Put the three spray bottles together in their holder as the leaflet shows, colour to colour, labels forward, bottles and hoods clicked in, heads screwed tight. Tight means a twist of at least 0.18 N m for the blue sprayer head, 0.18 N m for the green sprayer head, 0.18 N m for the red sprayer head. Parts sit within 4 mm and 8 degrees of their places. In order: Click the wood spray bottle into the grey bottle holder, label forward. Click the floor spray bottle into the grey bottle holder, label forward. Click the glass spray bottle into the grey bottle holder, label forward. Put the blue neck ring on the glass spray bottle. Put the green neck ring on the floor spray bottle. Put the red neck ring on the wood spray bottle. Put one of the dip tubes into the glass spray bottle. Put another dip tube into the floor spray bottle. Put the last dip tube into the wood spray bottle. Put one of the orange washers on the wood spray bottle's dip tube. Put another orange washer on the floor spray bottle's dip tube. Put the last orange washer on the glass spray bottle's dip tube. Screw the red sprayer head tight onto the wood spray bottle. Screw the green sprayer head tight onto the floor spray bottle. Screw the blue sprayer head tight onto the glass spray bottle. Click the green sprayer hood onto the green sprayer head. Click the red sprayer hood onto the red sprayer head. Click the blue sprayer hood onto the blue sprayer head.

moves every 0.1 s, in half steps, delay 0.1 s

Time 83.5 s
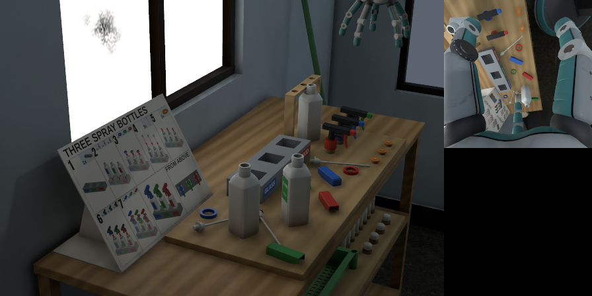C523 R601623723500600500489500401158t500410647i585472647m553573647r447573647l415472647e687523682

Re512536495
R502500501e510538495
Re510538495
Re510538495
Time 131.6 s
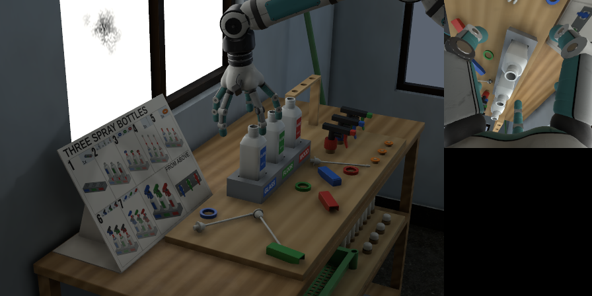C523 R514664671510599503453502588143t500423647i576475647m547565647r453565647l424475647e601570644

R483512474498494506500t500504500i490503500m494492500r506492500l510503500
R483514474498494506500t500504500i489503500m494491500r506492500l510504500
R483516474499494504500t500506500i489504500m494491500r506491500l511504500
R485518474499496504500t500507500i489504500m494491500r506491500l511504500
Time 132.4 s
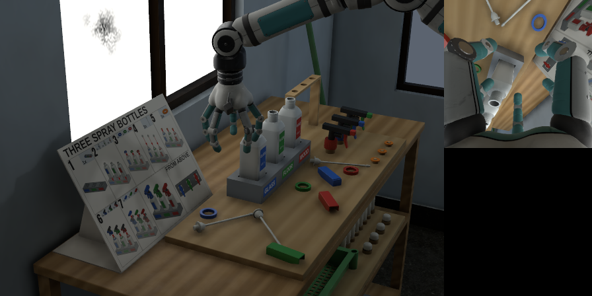C523 R505673659504600502446501584098t500439647i550484647m532544647r467544647l449483647e597574640

R486528483499490502500t500508500i489504500m493491500r507491500l511504500
R488528484499488504500t500509500i489504500m493491500r507491500l511504500
R490528484499488502500t500510500i495502500m496495500l505502500
R490528486499486502500t500511500i495502500m496495500r504495500l505502500
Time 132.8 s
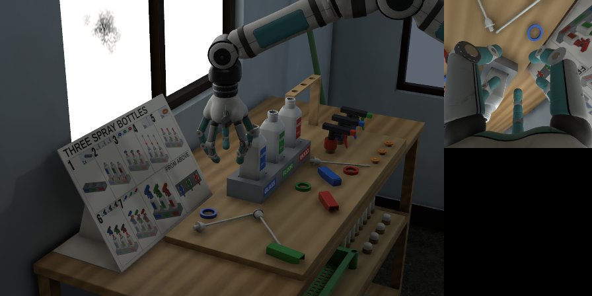C523 R502679655502600501439500579073t500449647i537488647m524533647r476534647l462488647e594578639

R487530488497484501500t500511500i497501500m497496500r503496500l504501500
R489530488497486501500t500502499i497501499m498497499r502497499l503501499
R489530488499486502500t500506498i490503497m493491497r507490497l511503497
R490530486499484502500t500502500i499500500m500499500r500499500l501500500
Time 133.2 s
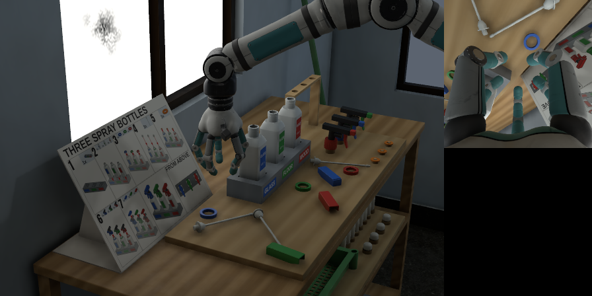C523 R498687651502600501429501571056t500460646i532490646m520528646r480527646l468490646e590584638

R490530486499484502500t500504501
R489530488499486502500t500501501i503499501m502502501r498503501l497499501
R489530488499486502500t500502500i502499500m501502500r499502500l498499500
R489530488499486502500
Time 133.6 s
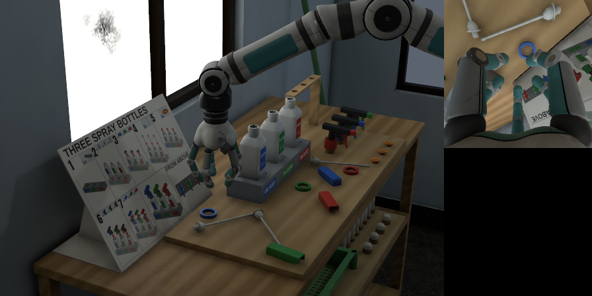C523 R495694649501600500422500563055t500463647i532490646m520528647r480528647l468489646e588588637

R490530491500486500500
R490532491500488500500t500501500
R491532489499488502500
R493532489499488502500
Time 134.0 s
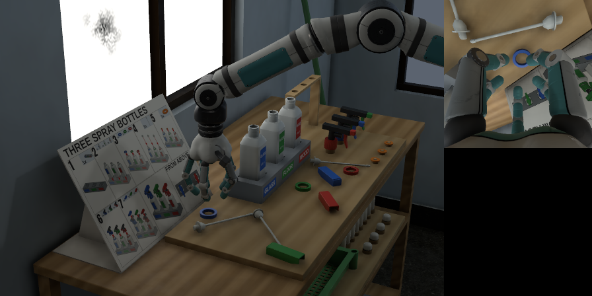C523 R493702646501600500416500555055t500464647i533489646m521529646r479529646l467489646e585595636

R495532494499492502500
R499530497500496500500
R501516498500498500500
hold
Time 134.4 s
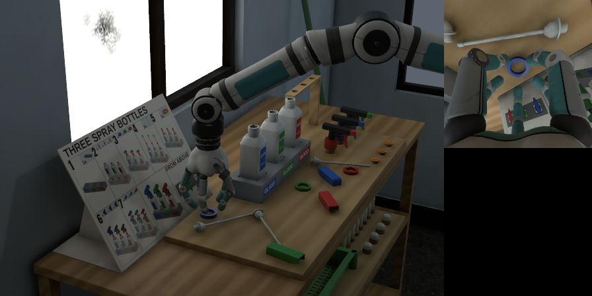C523 R491709645501600500414500550055t500465647i533489646m521529646r479529646l467489646e583601635

hold
hold
R503508503
R505518504
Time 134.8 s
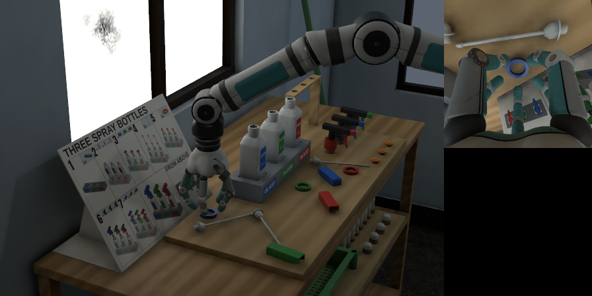C523 R491710645500600500413500550055t500465647i533489646m521529646r479529646l467489646e583602635

R504522501
R502518501499500502500
R502508501
R504500501
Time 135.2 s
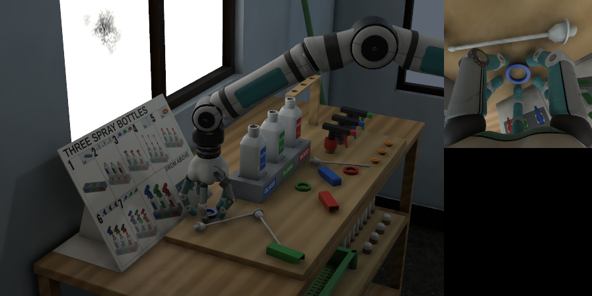C523 R491714645500600500413500550055t500465647i533489646m521529646r479529646l467489646e582604636

hold
Rt500501500i499500500m499499500r501499500l501501500
Rt500505500i496501500m497496500r503496500l504502500
Rt500508500i493503500m495493500r505493500l507503500
Rt500511500i490503500m494491500r506491500l510503500
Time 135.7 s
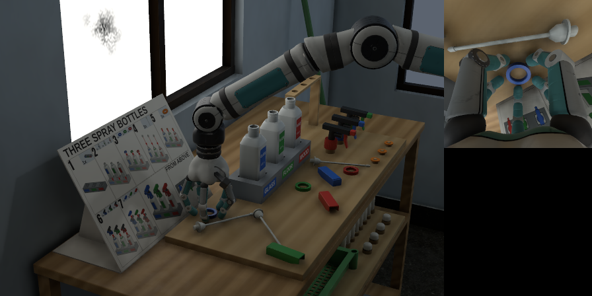C523 R491714645500600500413500550052t500466647i532489646m520528646r480527646l468490646e582604636

Rt500511500i489504500m494491500r507491500l511503500
Rt500501499i498501499m499498499r502498499l502500499
Rt500504496i494502496m496494495r505494495l505502496
Rt500507495i491503494m494491493r507491493l509503494
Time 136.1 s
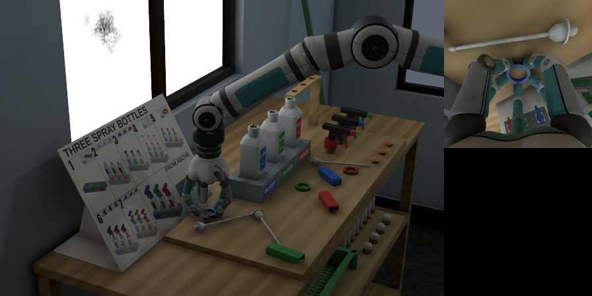C523 R491713645500600500413500550039t500473647i527491647m516522647r484522647l474491647e582604636

Rt500507497m494492495r506492495l508503496
hold
Rm495493497
hold
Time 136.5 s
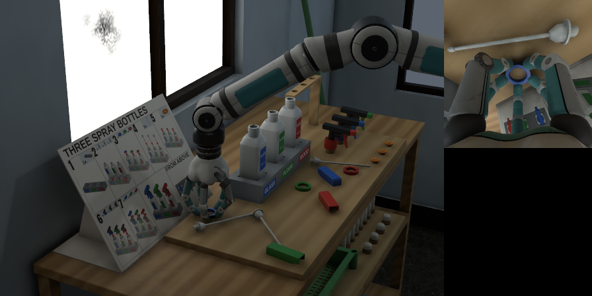C523 R491714645500600500413500550037t500473646i526492646m516521645r484522646l475492646e582604636

hold
R504476501
R509450505500502500500
R521424515500506500500
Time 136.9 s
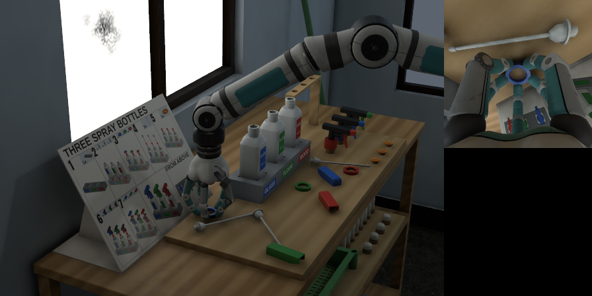C523 R492711645500600500414500550038t500473646i526492646m516522646r484522646l475492646e583600636

R534410525500510500500
R544398535500514500500
R549396538501516498500
R553396539501516498500
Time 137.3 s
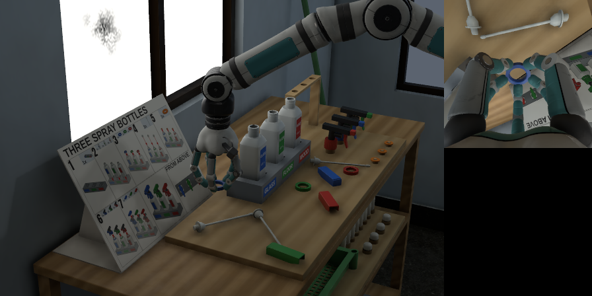C523 R498693650499600500417499556038t500473646i526492646m516522646r484522646l475492646e589586637

R552396541501516498500
R552398548499516497500
R552406554499512497500
R551432570500506500500
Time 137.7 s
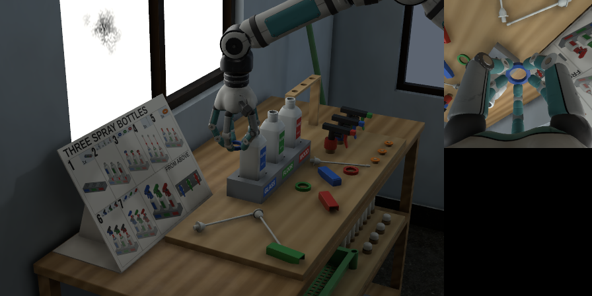C523 R510668661500600500426500567038t500473646i526492646m516522646r484522646l475492646e604566641

R549462580
R535494563
R518514537
R508516515i491502496r505493496
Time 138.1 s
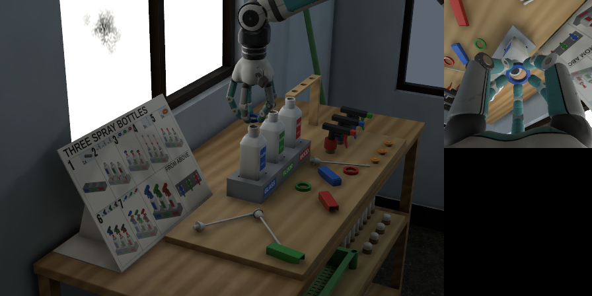C523 R519662674500600500427500568038t500473646i526492646m516522646r484522646l475492646e609562645

hold
hold
hold
R504508501
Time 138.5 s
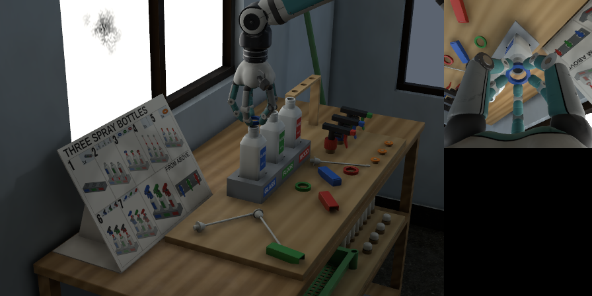C523 R519664676500600500427500568038t500473646i526491646m516522646r484522646l475492646e609563646

R504520501499500502500
R504528501
R504526501
R504526501
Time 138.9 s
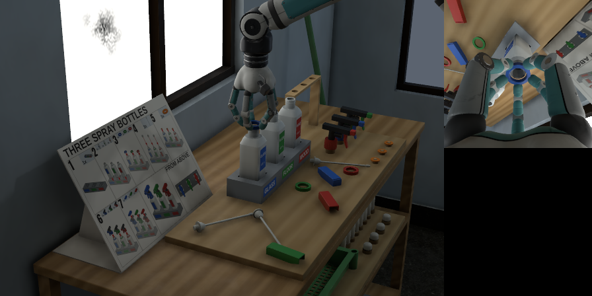C523 R520669676500600500427500568038t500473646i526491646m516522646r484522646l475492646e608564647

R504524501
R504514501
R502502501
hold
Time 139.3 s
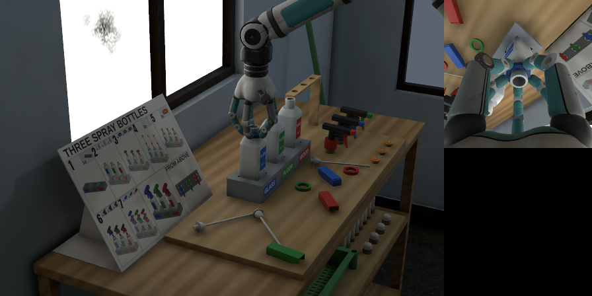C523 R520673676500600500427500568038t500473646i526491646m516522646r484522646l475492646e607565647

hold
Rt500503499i496501499m498496499r502496499l503502499
Rt500501500i499500500m500499500r500499500l501500500
Rt500499500i501500500m500501500r500501500l499500500
hold
Rt500499499i501500499m500501499r500501499l499500499
Rt500499500m501501500r499501500
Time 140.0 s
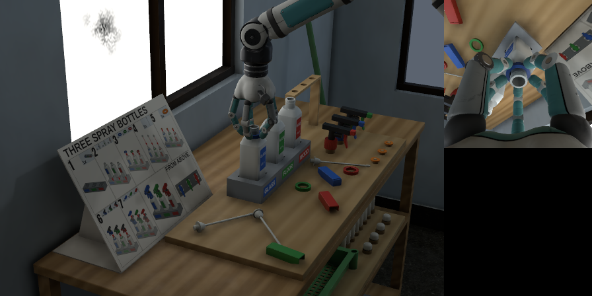C523 R520673676500600500427500568041t500472646i528491646m516523646r484523646l473491646e607565647

Rt500497500i502499500m502502500r498502500l498499500
Rt500498500
R502484501t500496500i503499500m502503500r498503500l496499500
R502460501t500495500i505498500m503504500r497504500l494498500
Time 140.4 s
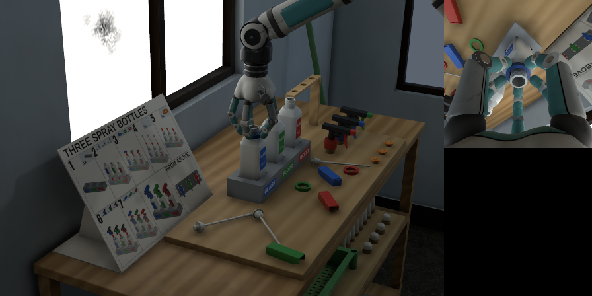C523 R520673676500600500427500568045t500470646i529491646m518525646r482525646l472491646e607565647

R510442503t500498501i503499501m501502501r499502501l497499501
R523438507500502500500i501500501r499501501
R552462514500508500500
R587504523500514500500
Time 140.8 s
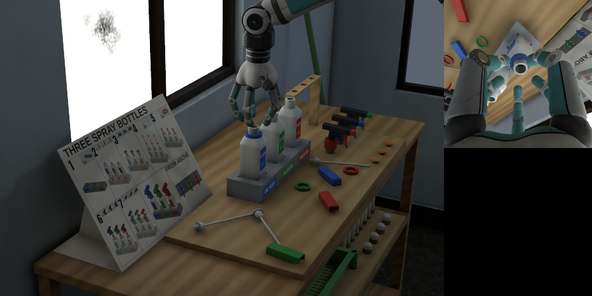C523 R521663677499600500427499568052t500466647i533489646m520527647r480528647l468489646e611561646

R604546524t500499500
R597578511500498500500
R580600504500486500500
R564612503501476498500m501500500
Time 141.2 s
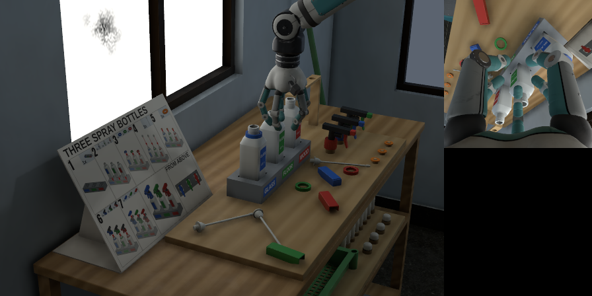C523 R541671681499600500430499572052t500466647i532490647m519527647r480528647l468490647e621554647

R551616505501468498500
R539616508500462500500
R526602510500466500500
R515576507500478500500
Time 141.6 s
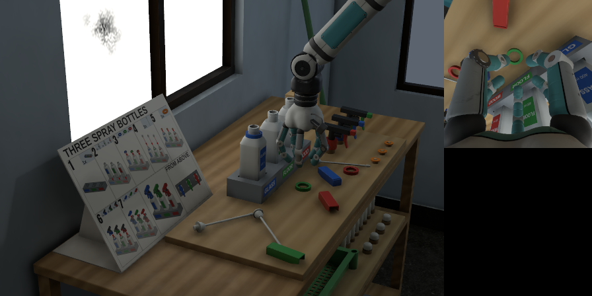C523 R553700682500600500414500551053t500466647i532490647m520527647r480528647l468490647e613562653

R508544502
R504516501500498500500
hold
hold
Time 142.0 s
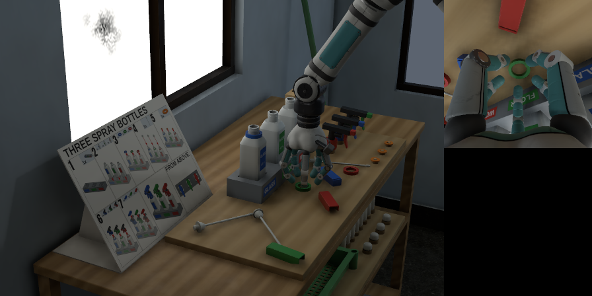C523 R554709682500600500411500545053t500466647i532490647m520527647r480528647l468490647e610565655

hold
R502508501501500503500
R500518500
R500522500
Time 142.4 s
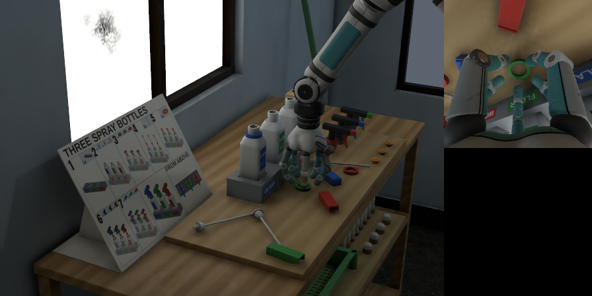C523 R554710683499600500411499545053t500466647i532490647m520527647r480528647l468490647e610565655

R502520501
hold
R502502501
Rt500503500i498500500m498498500r501498500l502501500
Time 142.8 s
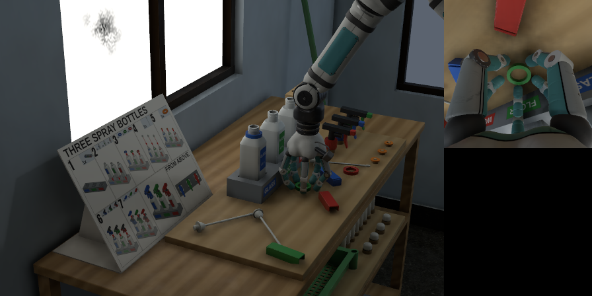C523 R554713683499600500411499545053t500466647i532490647m520527647r480528647l468490647e608568656

Rt500506500i495502500m496495500r503495500l505502500
Rt500509500i492503500m494493500r505493500l508503500
R502500501t500511500i490503500m493491500r507491500l510503500
Rt500506500i495501500m498497500r504495500l505501500
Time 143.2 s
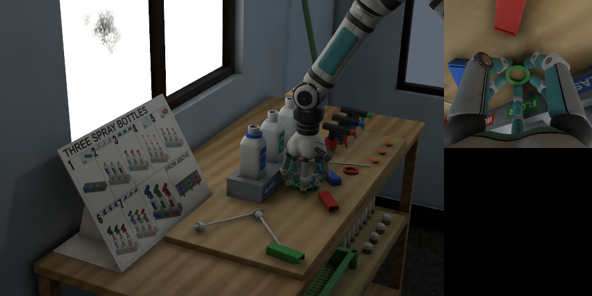C523 R554713683499600500411499545039t500473648i526492647m517522648r483523648l473491647e608568656

Rt500503499i498501499m497496498r502497499l503501499
Rt500506496i493502496m494492495r505493495l508502496
Rt500509495i489504494m491488493r508489493l512504494
Rl512504494
hold
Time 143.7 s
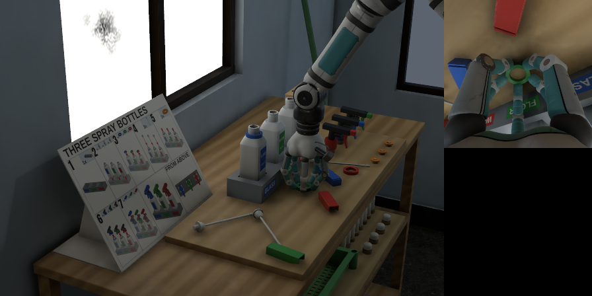C523 R554714683499600500411499545038t500474647i525492646m516522647r484522647l474492647e608568656

Rm492490494
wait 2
R502474501
R501444503500502500500
R501412511500508500500
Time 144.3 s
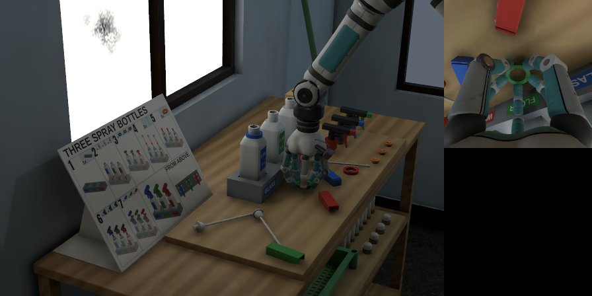C523 R554710683499600500411499545038t500474647i525492646m516522647r484522647l474492647e609567656

R500390519500514500500
R494376525500516500500
R486372531500514500500
R471374539
